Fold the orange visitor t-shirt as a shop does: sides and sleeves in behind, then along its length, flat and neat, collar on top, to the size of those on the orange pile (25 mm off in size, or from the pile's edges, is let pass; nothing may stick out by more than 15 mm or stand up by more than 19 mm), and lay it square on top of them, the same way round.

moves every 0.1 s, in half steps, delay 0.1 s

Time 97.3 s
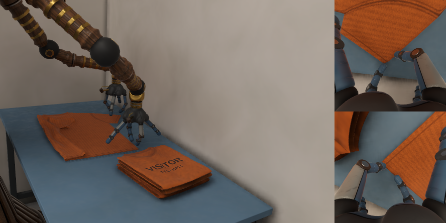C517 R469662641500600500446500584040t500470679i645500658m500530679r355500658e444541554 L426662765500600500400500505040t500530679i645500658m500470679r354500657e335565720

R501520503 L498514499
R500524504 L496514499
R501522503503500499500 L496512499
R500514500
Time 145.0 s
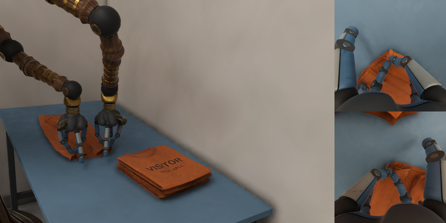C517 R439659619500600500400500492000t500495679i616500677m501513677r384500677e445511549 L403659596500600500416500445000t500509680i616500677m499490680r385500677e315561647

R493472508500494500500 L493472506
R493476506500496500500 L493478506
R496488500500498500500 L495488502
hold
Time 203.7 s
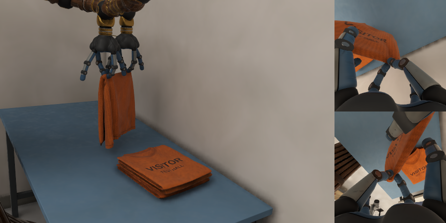C517 R434575616500600500575500434000t500501676i616500677m506520674r384500677e475484524 L452575662500600500425500566000t500501677i616500677m496483676r384500677e361495715

R466498560500492500500e514512580 L454498566499492502500 B497484480
R464498561500492500500e514510576 L452498565500492500500 B498484480
R466498560500492500500e511514573 L454498564500492500500 B498484481
R468498556500492500500e508514569 L457498563499492502500 B497484481
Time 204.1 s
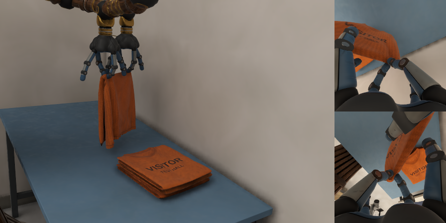C517 R433575616500600499575500434000t500501676i616500677m506520674r384500677e478486525 L451576663501600500425501566000t500501677i616500677m496483676r384500677e362495717

R470498555500492500500e508506569 L458498559499492502500 B497485481
R469498553503492499500 L457498556502492501500 B498485482
R469496553503494499500 L456498558502492501500 B498485483
R469496553500494500500 L461498558500494500500 B498486483
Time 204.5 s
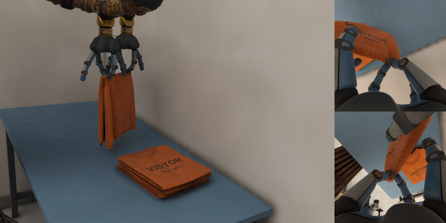C517 R434575616500600500576500434000t500501676i616500677m506520674r384500677e481488526 L452575662500600500425500566000t500501677i616500677m496483676r384500677e363495717

R470498551500494500500 L462498554500494500500e460498527 B498487484
R473498548500494500500 L463498552500494500500e462492526 B498487484
R475498544500494500500 L464498549500494500500 B498488485
R476498540503494499500e498502551 L466498545499494502500 B498489486
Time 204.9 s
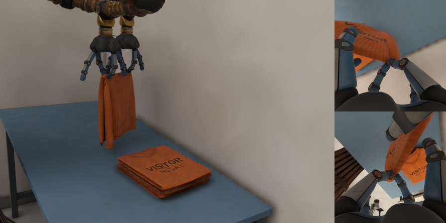C517 R434575616500600499575500434000t500501676i616500677m506520674r384500677e482490526 L452576662501600500425501566000t500501677i616500677m496483676r384500677e362495717

R477498538503494499500e497502548 L469498542499494502500 B498489487
R478498535500494500500e496506544 L472498541502494501500 B499490488
R482498532500496500500e497502542 L474498535 B499491489
R484500530500496500500 L477498532500496500500 B499492490
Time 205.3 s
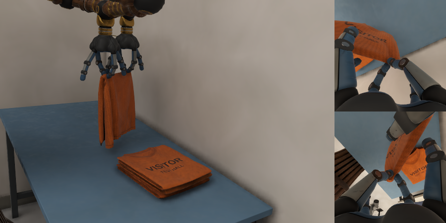C517 R434575616500600499575500434000t500501676i616500677m506520674r384500677e482490526 L452575662500600500425500566000t500501677i616500677m496483676r384500677e362495716

R483498528 L478498530 B499492491
R484496524500498500500 L479496526500496500500 B499493492
R487498518 L483498521 B499494493
R488498515503498499500 L485498516 B499495494
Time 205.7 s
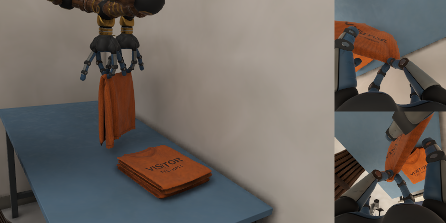C517 R434575616500600499575499434000t500501676i616500677m506520674r384500677e482491526 L452575663500600500425500566000t500501677i616500677m496483676r384500677e362495716

R491498512 L488498515500498500500 B499496495
R493500508500498500500 L492498510 B500497496
R493500506 L493498506
hold
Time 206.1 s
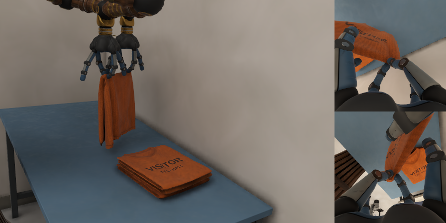C517 R434575616500600499575500434000t500501676i616500677m506520674r384500677e482491525 L452575662500600499425501566000t500501677i616500677m496483676r384500677e362496715

R496498499
R493498495 L495498496 B500500499
R494498493500502500500 L497498492502502501500
R494498493 L496498494 B500499499
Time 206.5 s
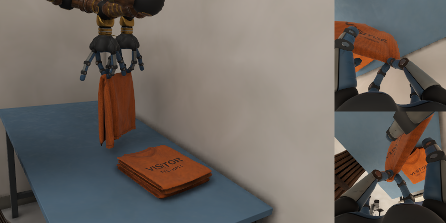C517 R433575616500600499575500434000t500501676i616500677m506520674r384500677e482492525 L451576662500600500425500567000t500501677i616500677m496483676r384500677e362496715

R494498498 L496496499500500500500
R495498502 L495498502 B501499498
R494498504 L492498503e500496500 B501498498
R494498504500498500500 L492498503e497496501 B501498498
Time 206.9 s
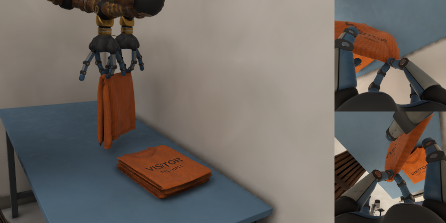C517 R433575615500600499574500433000t500501676i616500677m506520674r384500677e482492525 L452576661500600500426500567000t500501677i616500677m496483676r384500677e362496715

R493498502 L492498505500498500500e495500502 B501498497
R490498503 L490498505e495502502 B501498497
R490498505 L490498505e495502502 B501498497
R490498505500498500500 L487498506e492502503 B501498496
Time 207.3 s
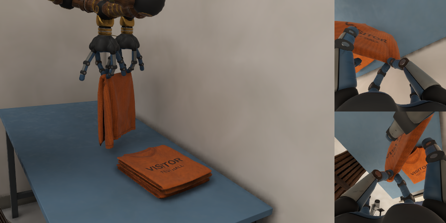C517 R433575616500600499574500433000t500501676i616500677m506520674r384500677e482492525 L452575662500600499426500567000t500501677i616500677m496483676r384500677e362495715

R490498505 L486498508500498500500e492500503 B502498496
R489498507 L486498510 B502497496
R490500509501498498500 L486498510502498501500 B502497496
R488500508 L486498510502498501500 B502497495
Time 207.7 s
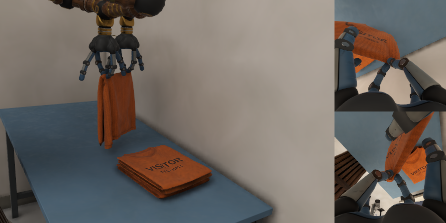C517 R433575616500600499574499433000t500501676i616500677m506520674r384500677e482492525 L451576662500600499426500567000t500501677i616500677m496483676r384500677e362495715

R486498508502498501500 L486498510500498500500 B502497495
R486496508e498500512 L483498511500498500500 B502496495
R486498510500498500500e497498520 L482498513500498500500 B502496494
R486498510e496500522 L482498513500496500500 B502496494
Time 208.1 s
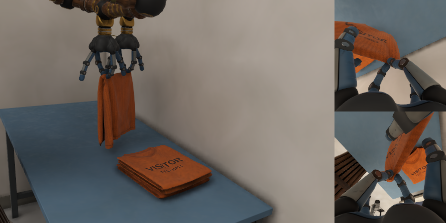C517 R433575616500600500574500433000t500501676i616500677m506520674r384500677e483492525 L451576662500600500426500567000t500501677i616500677m496483676r384500677e363495716

R486498510500498500500e498500516 L481498512 B502496494
R485498511500496500500 L480496514500498500500 B503496494
R484498513 L480496514 B503496493
R484498513502498501500 L480498514502496501500 B503495493
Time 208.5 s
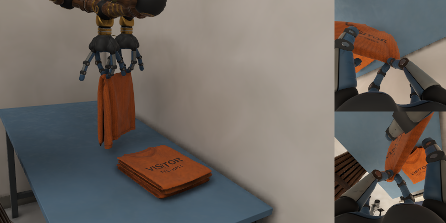C517 R433575616500600499574499433000t500501676i616500677m506520674r384500677e483492526 L451575662500600499426500567000t500501677i616500677m496483676r384500677e363495716

R482498513502496501500 L479498516 B502495493
R482498513 L479498516500498500500 B503495493
R480498514500498500500 L477498515500496500500e477498509 B503495492
R479498516500496500500 L477498517e477492510 B503495492
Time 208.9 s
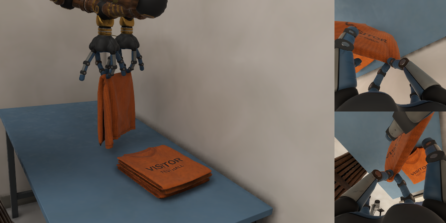C517 R433575616500600500574500433000t500501676i616500677m506520674r384500677e484493526 L451576662500600500426500567000t500501677i616500677m496483676r384500677e363495716

R481498516 L476498519500498500500 B503495492
R482498514501496498500 L473498520500496500500 B503494492
R480498514 L474498518500496500500 B503494491
R480498514500498500500e495496524 L473498515500496500500 B504494491
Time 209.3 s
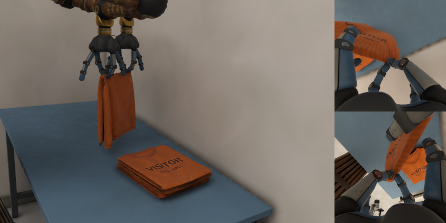C517 R433575616500600499575499434000t500501676i616500677m506520674r384500677e484493526 L451576662500600499425500567000t500501677i616500677m496483676r384500677e362494716

R479498516500496500500 L474498518 B504494491
R478498517500496500500 L473498522502496501500 B503494491
R476498519502496501500 L473498520502496501500 B503494491
R476498519502496501500 L471496521500496500500 B504494490
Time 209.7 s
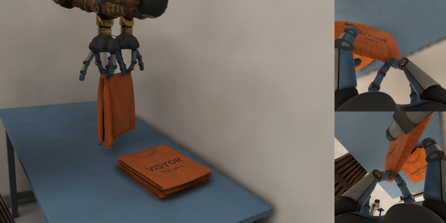C517 R433575616500600499575499433000t500501676i616500677m506520674r384500677e484493527 L451576662500600500426500567000t500501677i616500677m496483676r384500677e362494716

R476498519500496500500 L471496521500496500500 B504494490
R478498517 L471498521500496500500 B504494490
R478498519500496500500e491498529 L470498523500496500500e469494508 B504493490
R476498519e491498529 L470498523502496501500 B504493490
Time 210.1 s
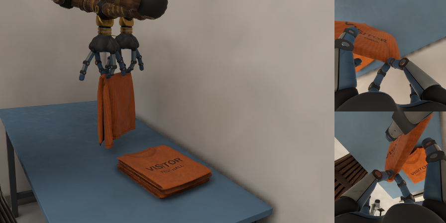C517 R433575616500600499574499433000t500501676i616500677m506520674r384500677e484494527 L451576662500600499426501567000t500501677i616500677m496483676r384500677e362494715

R476498519503496499500e492498527 L471498521502496501500 B504493490
R476498519503496499500 L471498521500496500500 B504493490
R475498520500496500500 L469496525500496500500 B504493490
R475498520500496500500 L467498526500496500500 B504493489
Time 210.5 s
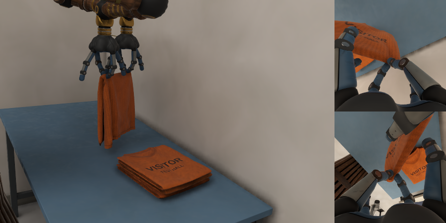C517 R433575616500600500575500433000t500501676i616500677m506520674r384500677e485493526 L451576662500600500426500567000t500501677i616500677m496483676r384500677e362493714

R474498522500496500500 L467498524500496500500 B504493489
R475498520500496500500 L470498523500496500500 B504493490
R473498520502496501500 L469498525502496501500 B504493489
R473498520502496501500 L467498524502496501500 B504493489
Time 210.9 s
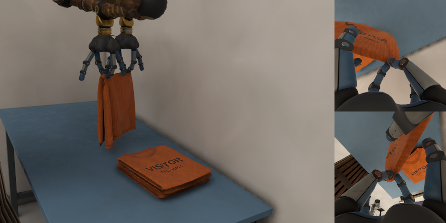C517 R433575616500600499575499433000t500501676i616500677m506520674r384500677e484494527 L451576662501600499426501567000t500501677i616500677m496483676r384500677e360493712

R475498520500496500500e488496532 L468496522500496500500e466490504 B505493489
R475498520501496498500 L467496524500494500500 B505493489
R474498522501494498500 L467498526 B504493489
R473498522 L467498526499496502500 B504493489
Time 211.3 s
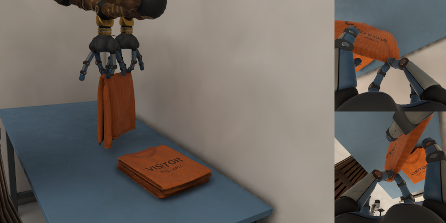C517 R433575616500600499574499433000t500501676i616500677m506520674r384500677e484494526 L452576662500600500426501567000t500501677i616500677m496483676r384500677e360491711

R471498521502496501500 L467496526500496500500 B504493489
R473498520502494501500 L467498524502496501500 B504493489
R475498520e487496529 L468498522502494501500 B504492489
R475498520500496500500 L467498524 B505492489
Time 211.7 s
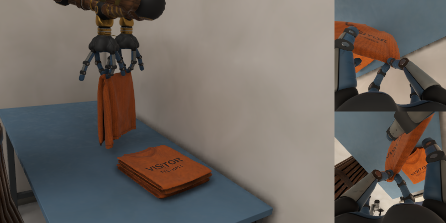C517 R433575616500600500574500433000t500501676i616500677m506520674r384500677e483495525 L451576662500600500426500567000t500501677i616500677m496483676r384500677e359490707

R475498520500496500500 L467498526500496500500 B505493489
R474498522500496500500 L467498524500496500500 B504493489
R474498522500496500500 L467498524500496500500 B504493489
R471496521502496501500 L467496524500494500500 B504493490
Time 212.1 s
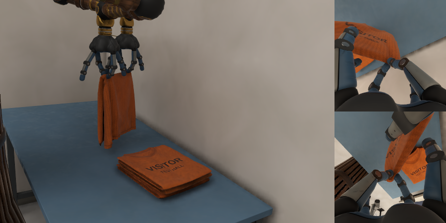C517 R433576616500600499575499433000t500501676i616500677m506520674r384500677e482495525 L452576662500600500426500567000t500501677i616500677m496483676r384500677e358490705

R473496520503496499500 L467496524 B504493490
R475498520501496498500 L467498524502496501500 B504493489
R476498519500496500500e484496530 L469498525502496501500e467490498 B504493489
R475498520502496501500e485496528 L469498525500496500500e465488497 B504493490
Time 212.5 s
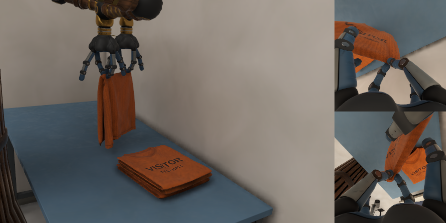C517 R433575616500600499574499433000t500501676i616500677m506520674r384500677e481495524 L451576662500600500426500567000t500501677i616500677m496483676r384500677e356489702

R475498520502496501500e486496527 L468498522500496500500 B504493490
R473498520500496500500e482500530 L468498522500496500500 B504493490
R476498519501496498500 L470496523500496500500 B504493490
R476498519501496498500 L470496523500496500500 B504494490
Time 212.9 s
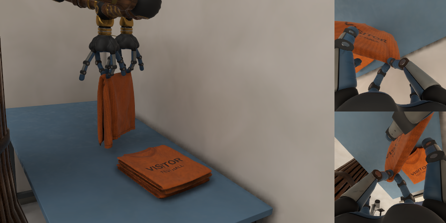C517 R433575616500600499575500433000t500501676i616500677m506520674r384500677e480494524 L451576662500600500426500567000t500501677i616500677m496483676r384500677e355487698

R478498519500496500500 L471498521502496501500 B504494490
R476498519500496500500 L471498521502496501500 B504493490
R477498517502496501500 L471498521500496500500 B504493490
R478498517502496501500 L471496521500496500500 B504494491
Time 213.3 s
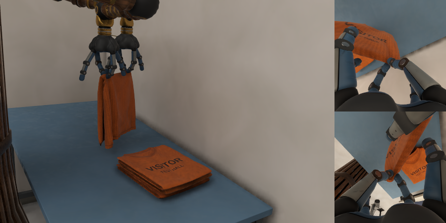C517 R433575616500600499575500433000t500501676i616500677m506520674r384500677e478495522 L451576662500600500426500567000t500501677i616500677m496483676r384500677e354485693

R478498517 L473496522500496500500 B503494491
R476498519500496500500 L473498522500496500500e470492495 B503494491
R477496517e484494526 L471498519500496500500e478480496 B503494491
R479496516501496498500e484492524 L474498518e479472498 B504495491
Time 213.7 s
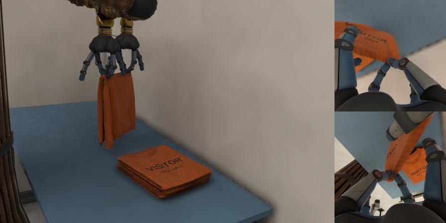C517 R433576616500600499575500433000t500501676i616500677m506520674r384500677e477495522 L451576662500600499426500567000t500501677i616500677m496483676r384500677e353484690

R481498516e484498524 L477498517502496501500e482466495 B504495491
R481500516500498500500e483502523 L477498517e492446499 B503494492
R480498514502496501500e483502521 L477498517500498500500e497424497 B503494492
R479496511e486500520 L475496516500496500500e503418499 B503495492
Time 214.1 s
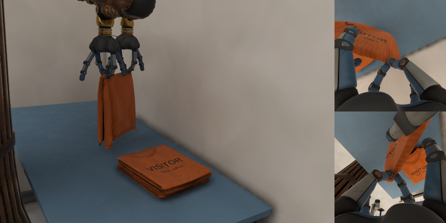C517 R433576616500600499574500433000t500501676i616500677m506520674r384500677e475494521 L452576662499600500426500567000t500501677i616500677m496483676r384500677e356475688

R480496514500498500500 L475494516e504428495 B503495493
R482498514500498500500 L477496517500498500500e502444494 B503495493
R482498514501496498500 L477498517e498456493 B503496493
R482498513 L478496517500496500500e498458493 B502496493
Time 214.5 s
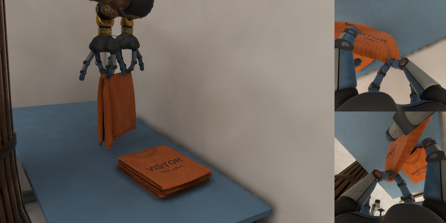C517 R433575616500600499574500433000t500501676i616500677m506520674r384500677e474494521 L452576662500600500426500567000t500501677i616500677m496483676r384500677e361459685

R485498511500498500500 L479496516e500462494 B502496494
R483498511 L481496512501498498500e498466493 B503496494
R481498510502498501500 L481498512500498500500e500470494 B503496494
R486498508 L483498511500498500500e502474494 B502496494
